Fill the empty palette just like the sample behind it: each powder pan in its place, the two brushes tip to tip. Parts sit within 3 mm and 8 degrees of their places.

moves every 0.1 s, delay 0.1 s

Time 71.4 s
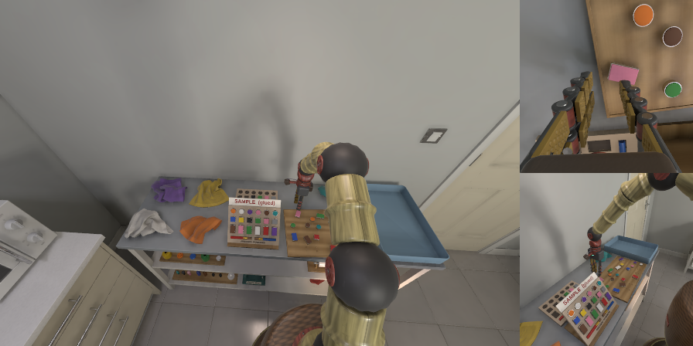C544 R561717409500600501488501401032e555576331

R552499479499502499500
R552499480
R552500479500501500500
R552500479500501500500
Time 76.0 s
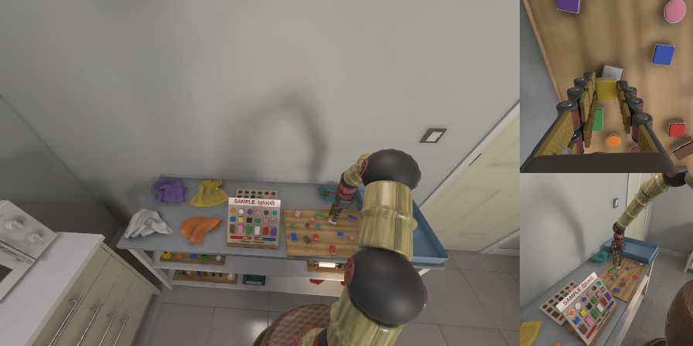C544 R597720395500600500484500401025e571576326

R447495517501498501500
R447496517
R447497517500499501500
R447497517500499501500
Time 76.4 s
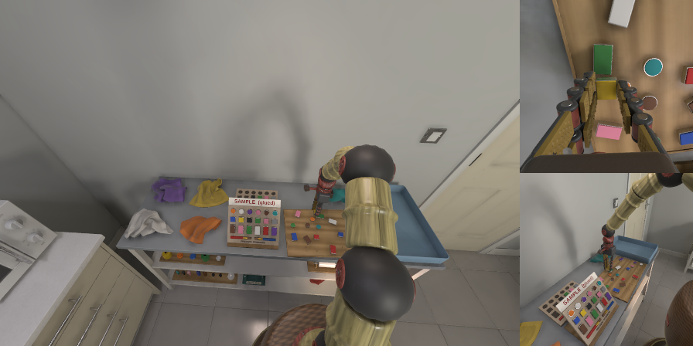C544 R573719403501600500486500401025e557576330

R447497518
R447498517501498501500
R447498517
R447498517500499500500
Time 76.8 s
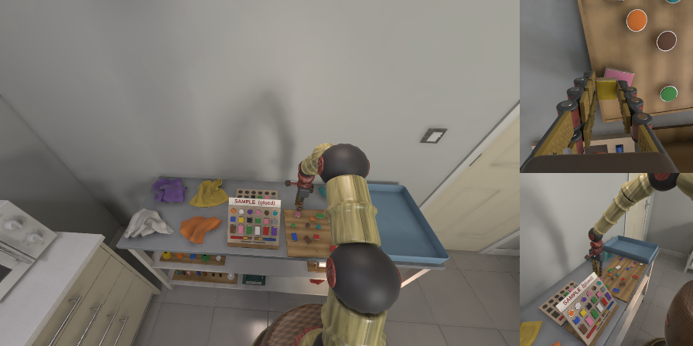C544 R554718410500600500488500401025e549578333

R447499517500499500500
R447499517
R448499518501498501500
R448499517
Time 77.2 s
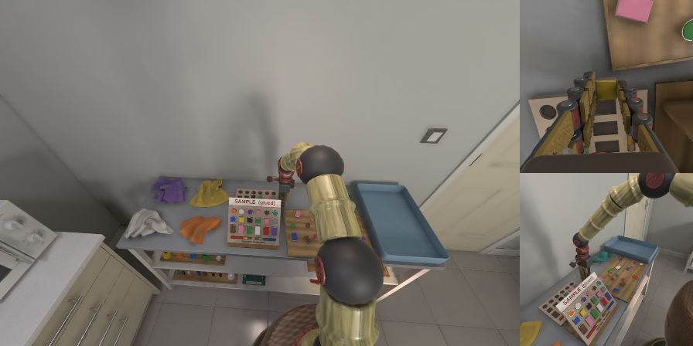C544 R531718418501600499489500401025e538582337

R448501517
R448501518501499501500
R449502517
R449502517501499501500
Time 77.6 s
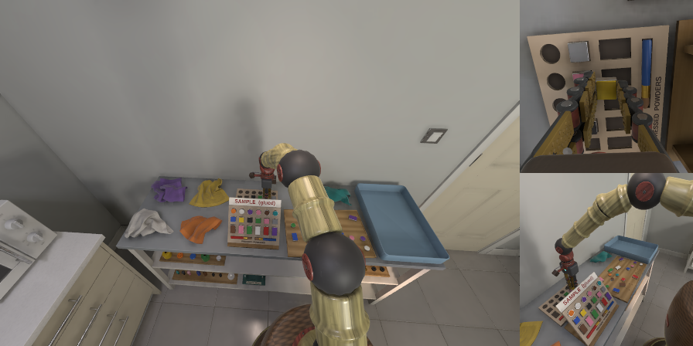C544 R507719427501600500492500400025e524591342

R452502516500498501500
R456503514
R466504511
R477503507
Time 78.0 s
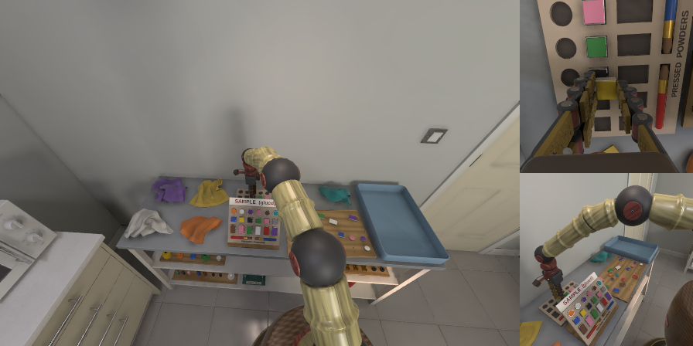C544 R487721433501600499493499400025e514602346

R489501503
hold
R502498499
hold
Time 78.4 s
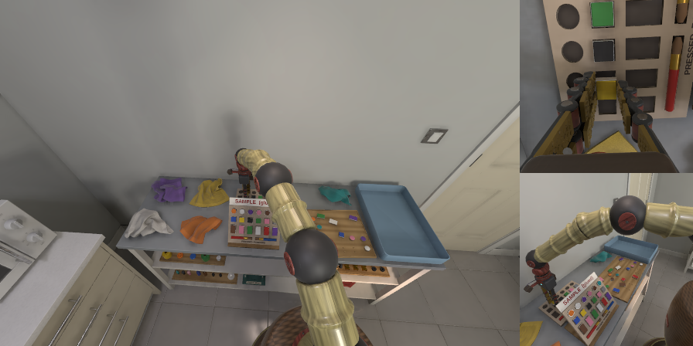C544 R482722435500600500493500400025e513603346

hold
hold
R502498499
R503498499
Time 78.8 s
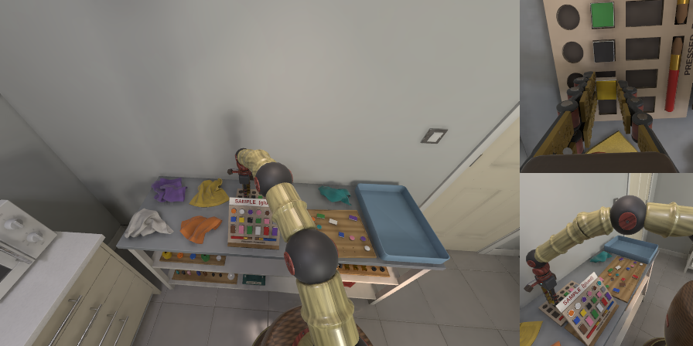C544 R482722435500600500493500400025e513604346

hold
hold
hold
R501504499
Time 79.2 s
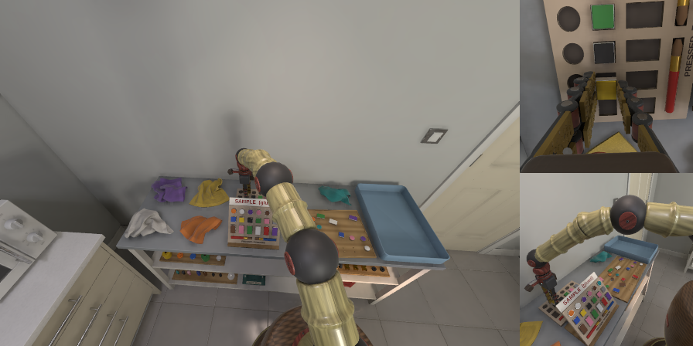C544 R483722435500600500493500400025e513604346

R501510499501499500500
R501512499
R501508500
R501503499500500500500
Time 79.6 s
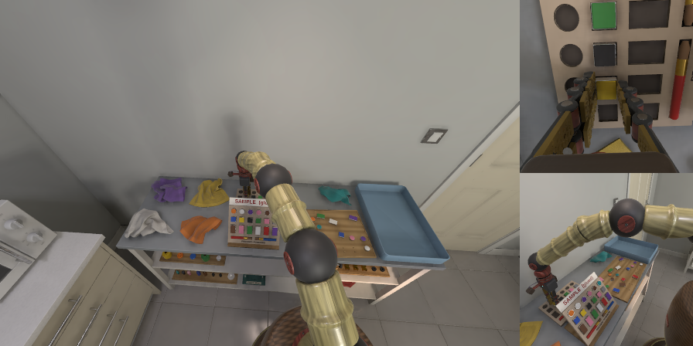C544 R483727435500600500494500400025e513606347

hold
hold
R501499499500500500510
R501499499500500500509
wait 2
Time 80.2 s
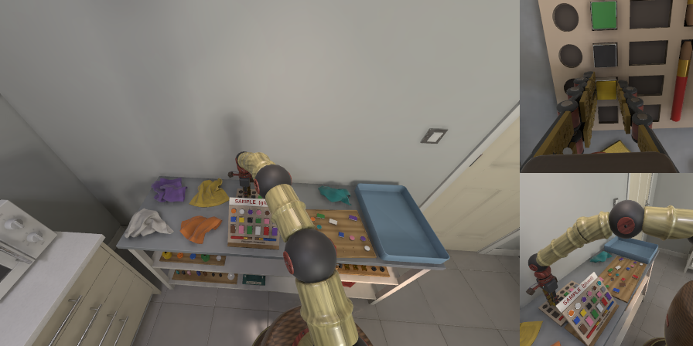C544 R483727435500600500494500400026e513607347

hold
hold
hold
hold
R501488499
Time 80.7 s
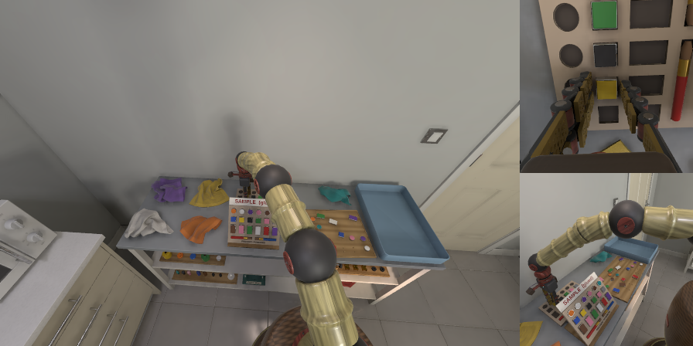C544 R483727435500600500494500400034e513607347

R503479498
R514477496500501500500
R528486490
R542491487500502500500
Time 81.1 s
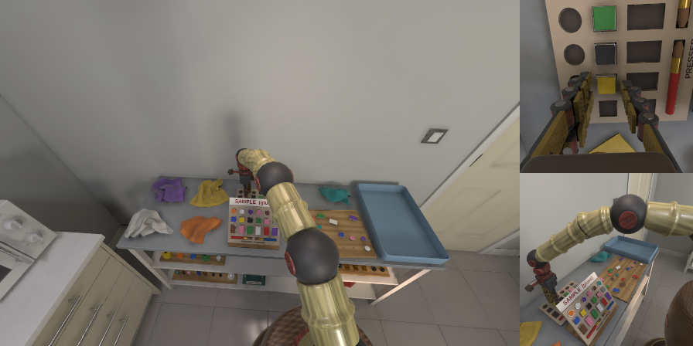C544 R487721434500600500493500400034e516600345

R550492483500503500500
R554493481500503500500
R553494480500503500500
R553495480499503500500
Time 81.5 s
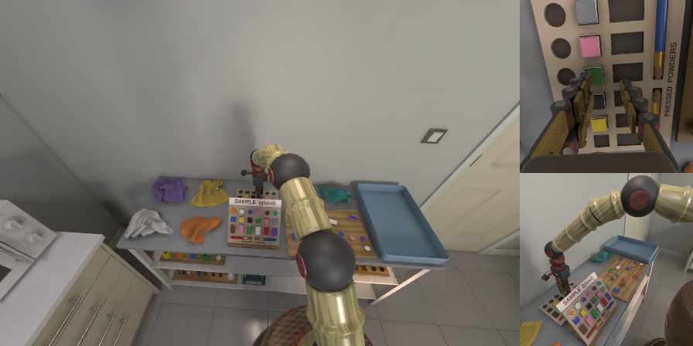C544 R506719427500600501490501401034e527589341

R553495479499503500500
R553496478499503500500
R552496477500503499500
R551497476500503499500
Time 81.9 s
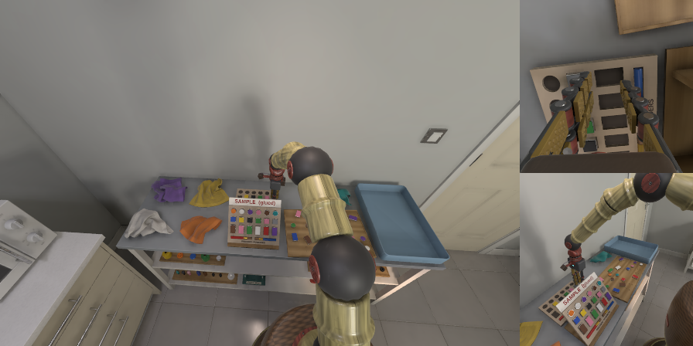C544 R525718420499600500486500401034e536583337

R551497475
R551497475499503499500
R550498474499503499500
R549499474500503499500
